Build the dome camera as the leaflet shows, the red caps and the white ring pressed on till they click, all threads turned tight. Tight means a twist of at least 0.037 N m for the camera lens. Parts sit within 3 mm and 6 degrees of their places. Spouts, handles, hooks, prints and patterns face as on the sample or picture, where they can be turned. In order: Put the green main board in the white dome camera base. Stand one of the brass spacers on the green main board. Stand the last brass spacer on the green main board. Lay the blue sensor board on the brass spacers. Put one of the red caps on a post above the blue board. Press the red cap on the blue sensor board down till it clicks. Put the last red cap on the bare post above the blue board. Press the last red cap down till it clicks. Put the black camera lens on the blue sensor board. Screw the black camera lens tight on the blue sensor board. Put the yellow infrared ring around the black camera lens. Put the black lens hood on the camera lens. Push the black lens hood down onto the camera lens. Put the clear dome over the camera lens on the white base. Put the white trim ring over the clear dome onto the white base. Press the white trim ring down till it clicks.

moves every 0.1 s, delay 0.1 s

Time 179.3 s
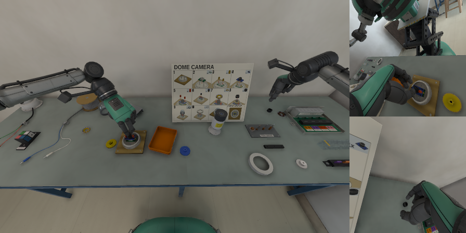C547 R621591364500600500550501587020t514523625i515570626m506544574r490541566l479539559e615549258 L451593316500600500423501563019t519470624i525434626m506438624r490459557l478459551e389536266 E500532

R533530510 L495494508500481500500t497508500m501491501r500500503l501502506e492495491
R525522508 L495497508500481499500r500500502
R517514505 L495498508500481499500r500500502l501501504
R508506502 L495500508500481500500
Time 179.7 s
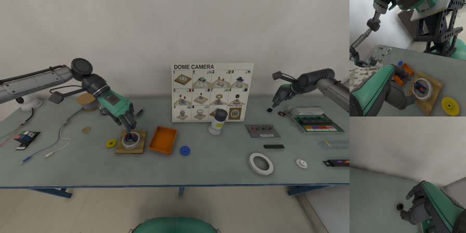C547 R634603367500600500550500587020t514523625i515570626m506544574r490541566l479539559e612552262 L450591320501600500408501540039t516480624i524426625m506426625r490460563l479461558e385535262 E500532

R502502501 L495500508500481500500r500500502
R500500500500501500500 L495500507500481500500r500500502
L496501507500481500500r500500502
L496501507500481500500
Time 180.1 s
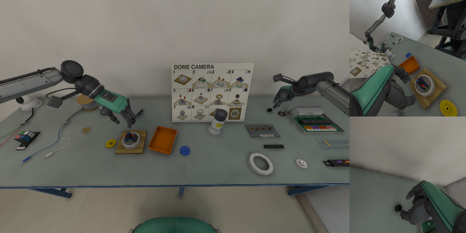C547 R635604368500600500551500586020t514523625i515570626m506544574r490541566l479539559e611552263 L448591323500600500401500512040t516480624i524426625m507426625r490460565l479461559e383535258 E500532

L496501507500481500500
L496501507501481500500e493495488
L496501507501481500500
L496501506500481500500
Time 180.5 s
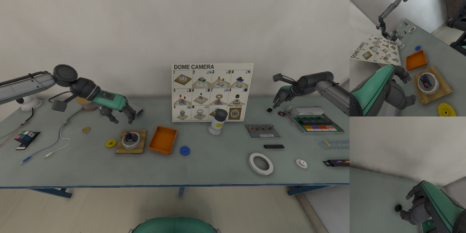C547 R635604368500600500551500586020t514523625i515570626m506544574r490541566l479539559e611552263 L446592326500600500401500483040t516480624i524426625m507426625r490460566l479461560e380534253 E500532

L496502506500481500500
L496502506500480500500
L497502506500481499500
L496502506500481500500
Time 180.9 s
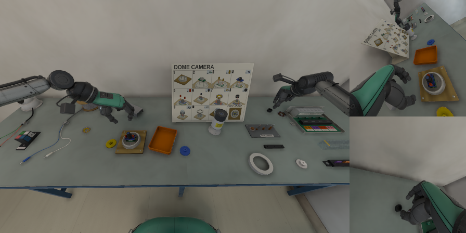C547 R635604368500600500551500586020t514523625i515570626m506544574r490541566l479539559e611552263 L445593329500600500411500455040t516480624i524426625m507426625r490460566l479461560e378533250 E500532

L496502506500481500500
L496502507501481500500
L496502507501481500500
L497501506500481500500
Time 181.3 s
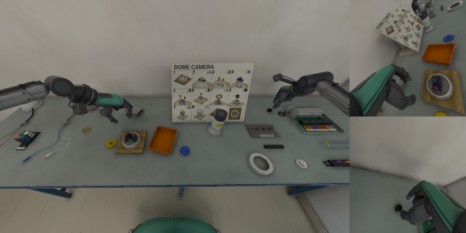C547 R635604368500600500551500586020t514523625i515570626m506544574r490541566l479539559e611552263 L443594332500600500427500432040t516480624i524426625m507426625r490460566l479461560e378533248 E500532

L497502507500480500500
L497502507500480500500e500496501
L496502507500481500500
L496502507500481500500
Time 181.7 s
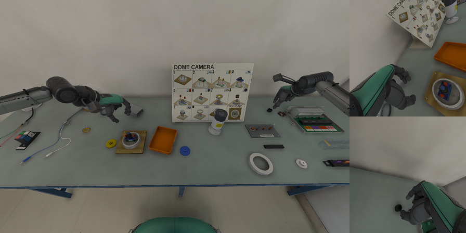C547 R635604368500600500551500586020t514523625i515570626m506544574r490541566l479539559e612552263 L441595335500600500450500414040t516480624i524426625m507426625r490460566l479461560e378532249 E500532

L496503507500481500500
L496503508500481500500
L496503508500481500500
L495503509500481499500
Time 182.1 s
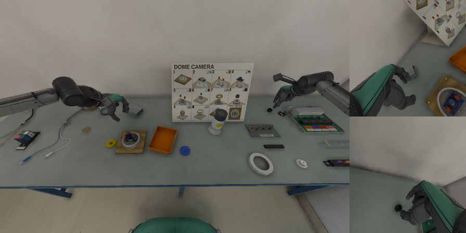C547 R635604368500600500551500586020t514523625i515570626m506544574r490541566l479539559e612552263 L440596339500600500476500403040t516480624i524426625m507426625r490460566l479461560e379533251 E500532

L495502509500482499500
L496502507500487500500
L498502505500492501500
L499501502500496501500
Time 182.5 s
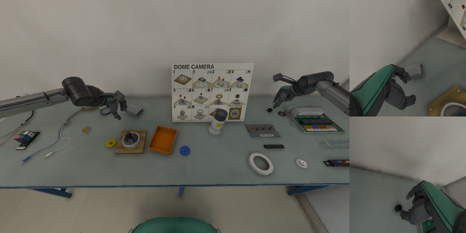C547 R635604368500600500551500586020t514523625i515570626m506544574r490541566l479539559e612552263 L438597342500600500498500400040t516480624i524426625m507426625r490460566l479461560e381534255 E500532

hold
hold
hold
hold
R499507499
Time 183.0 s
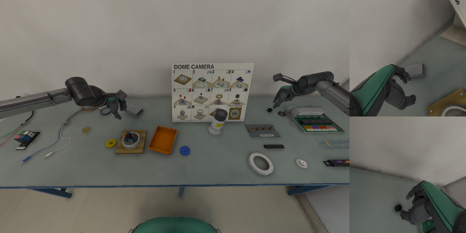C547 R635604368500600500551500586020t514523625i515570626m506544574r490541566l479539559e612552263 L437597342500600500501500400040t516480624i524426625m507426625r490460566l479461560e381534255 E500532

R498514498
R499518498
R500517499e499502499
R500515499500500499500
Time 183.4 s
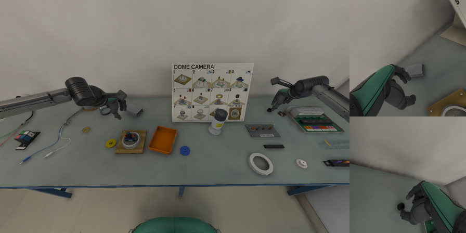C547 R634610367500600500551500586020t514523625i515570626m506544574r490541566l479539559e611554262 L437597342500600500500500400040t516480624i524426625m507426625r490460566l479461560e381534255 E500532

R500510500
R499506500
hold
hold
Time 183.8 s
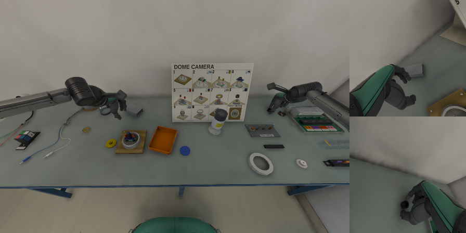C547 R634614367501600500551500586020t514523625i515570626m506544574r490541566l479539559e611555263 L437597342500600500500500400040t516480624i524426625m507426625r490460566l479461560e381534255 E500532

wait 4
R501500499t501507500i500494500
R501500499501500501500
Rt500507500i500494500
Rt500506500i500493500
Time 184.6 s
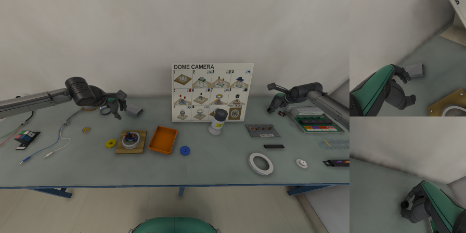C547 R635614367500600501551500586011t515529625i515565626m506544574r490541566l479539559e611555262 L437597342500600500500500400040t516480624i524426625m507426625r490460566l479461560e381534255 E500532

Rt500505500i501494500
Rt500502499i500497499
Rt501507498i501493498m500500499r500500499l500500499
Rt501511496i501490496m500500497r500500497l500500497
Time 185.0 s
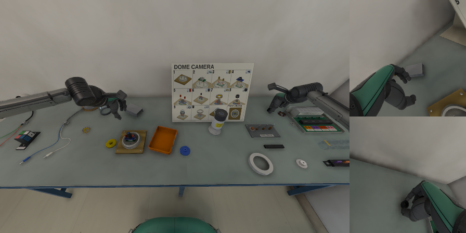C547 R635614367500600501551500586009t515530625i515563626m506544574r490541566l479539559e611555262 L437597342500600500500500400040t516480624i524426625m507426625r490460566l479461560e381534255 E500532

hold
Rt501512497i502489497m500500497r500500497
Rm500500497r500500497l501501498
Rm500500497l501501498
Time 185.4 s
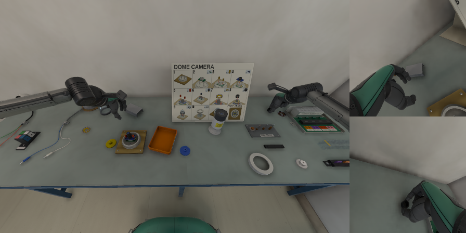C547 R635614367500600501551500586007t515531624i516563626m507544570r490541562l479539556e611555262 L437597342500600500500500400040t516480624i524426625m507426625r490460566l479461560e381534255 E500532

R500498500m500500497r500500497l501501498
R500490500500499500500m500500497r500500497l500500498
R500479500500497500500
R499465499500492500500m500500497r500501497l500500498
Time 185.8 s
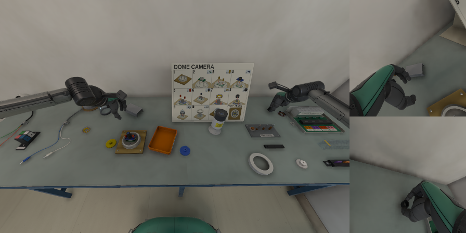C547 R634610367500600501549500587007t515531625i516563626m507544567r490541559l479540553e612553261 L437597342500600500500500400040t516480624i524426625m507426625r490460566l479461560e381534255 E500532

R498456499500487500500
R495451498500484500500i501488496m500500497l500501498
R492450498499482500500
R488453497499481500500m500501498r499501499
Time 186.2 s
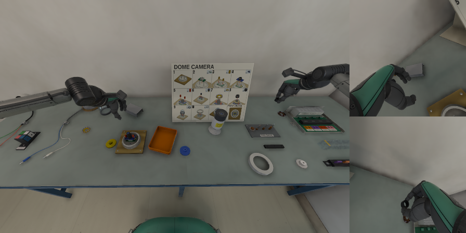C547 R632590367500600500528500596007t515531625i515562626m507544564r491542557l479541551e615547260 L437597342500600500500500400040t516480624i524426625m507426625r490460566l479461560e381534255 E500532

R484458496500481500500
R478465495500481500500
R472471494500481500500
R467481492500481501500e504493496
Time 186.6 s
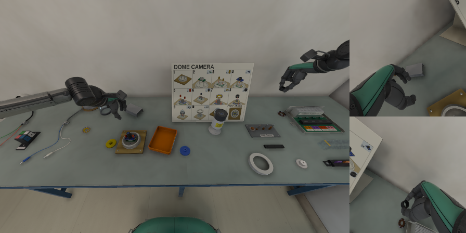C547 R623574365500600500500500600008t515531625i515562626m507545563r490542556l478541551e616544259 L437597342500600500500500400040t516480624i524426625m507426625r490460566l479461560e381534255 E500532

R464490492500481501500e503497496
R463497492500481500500
R462501492499481500500
R463501492499481501500
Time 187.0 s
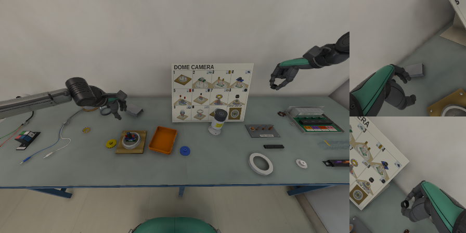C547 R607572361500600500472500596008t515531625i515562626m507545563r490542556l478541551e617544258 L437598342500600500500500400040t516480624i524426625m507426625r490460566l479461560e381534255 E500532

R463501492500481501500
R463501492500482501500 L500499500
R462501492500482500500
R462501492500481500500
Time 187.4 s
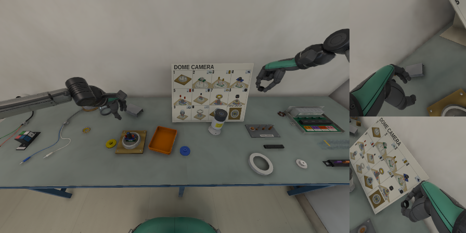C547 R591572358500600500446500584008t515531625i515562626m507545563r490542556l478541551e616546259 L437597343500600500500500400040t516480624i524426625m507426625r490460566l479461560e381534255 E500532

R462501491500481500500
R461501491499481500500e493502509
R461501491499481500500e492502510
R459501491500481501500e490504512
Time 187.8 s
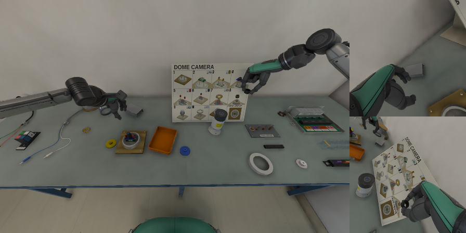C547 R574573354500600500424500566008t515531625i515562626m507545563r490542556l478541551e613547263 L437597343500600500500500400040t516480624i524426625m507426625r490460566l479461560e381534255 E500532

R457502491500481501500e489505513
R455501491500481500500
R453501490500482500500
R452501489500483500500
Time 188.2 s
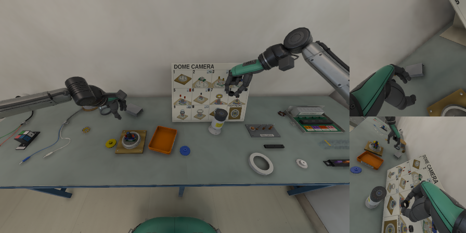C547 R555573350500600500409500542008t515531625i515562626m507545563r490542556l478541551e607549269 L437597342500600500500500400040t516480624i524426625m507426625r490460566l479461560e381533255 E500532

R455501489500485500500
R465500492500489501500
R477500495500493501500
R489500498
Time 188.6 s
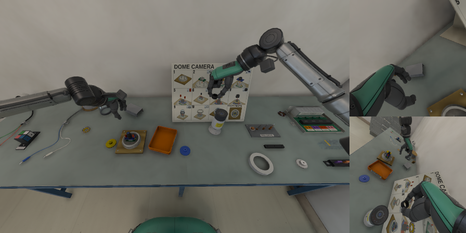C547 R540574346499600500403499525008t515531625i515562626m507545563r490542556l478541551e601551274 L437597342500600500500500400040t516480624i524426625m507426625r490460566l479461560e381534255 E500532

hold
hold
hold
B499502500
B495509500
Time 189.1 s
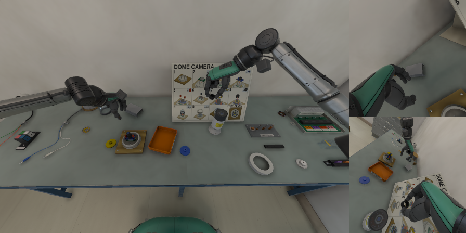C547 R539574346499600500403499525008t515531625i515562626m507545563r490542556l478541551e600551274 L437597342500600500500500400040t516480624i524426625m507426625r490460566l479461560e381534255 E500532

B489519500
B484529500
R496497497500500499500 B480537500
B477542500
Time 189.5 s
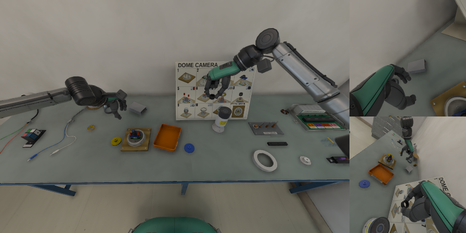C547 R539574346499600499403499525008t515531625i515562626m507545563r490542556l478541551e598551273 L437597342499600500500500400040t516480624i524426625m507426625r490460566l479461560e378533254 E500532

B475544500
B476543501
B477540501
B480535500
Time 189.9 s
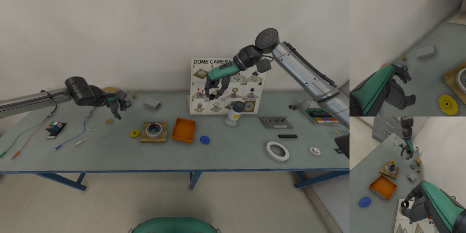C547 R539574346499600499403500525008t515531625i515562626m507545563r490542556l478541551e599551273 L437597343500600500500500400040t516480624i524426625m507426625r490460566l479461560e379534254 E500532

B485528500
B490519500
hold
hold
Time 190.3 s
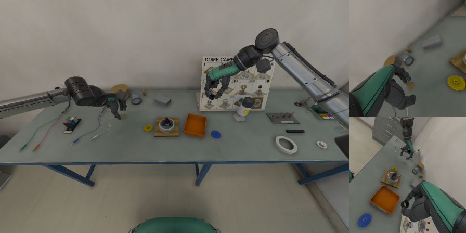C547 R539574346500600499403500525008t515531625i515562626m507545563r490542556l478541551e601551275 L438597343500600500500500400040t516480624i524426625m507426625r490460566l479461560e382534255 E500532

hold
hold
hold
hold
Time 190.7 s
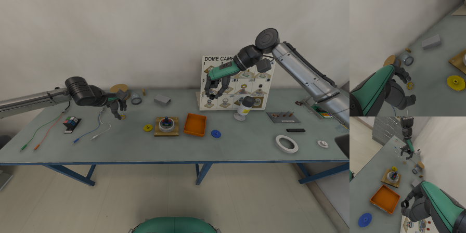C547 R539574346499600499403499525008t515531625i515562626m507545563r490542556l478541551e600551274 L437597342500600500500500400040t516480624i524426625m507426625r490460566l479461560e381533255 E500532

hold
hold
hold
hold
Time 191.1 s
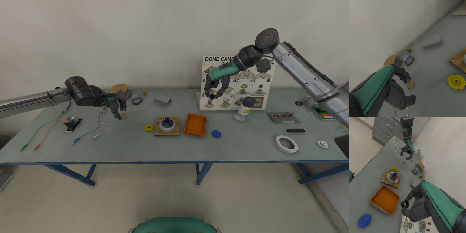C547 R539574346499600499403500525008t515531625i515562626m507545563r490542556l478541551e600551274 L437597342500600500500500400040t516480624i524426625m507426625r490460566l479461560e381534255 E500532

hold
Lt499502501i499497501m500502499
Lt499511502i498487502m499515490
Lt499522501i495477501m498525474
Lt500527498i494474498m499527459
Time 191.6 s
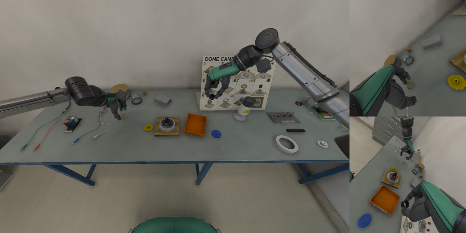C547 R539574346499600499403500525008t515531625i515562626m507545563r490542556l478541551e601551274 L437597342500600500500500400049t515491626i522413627m507441614r490460566l479461560e381534255 E500532

Lt500521497i496481497m498515463
Lm501506475
Li498497499
Li497498499m501500496
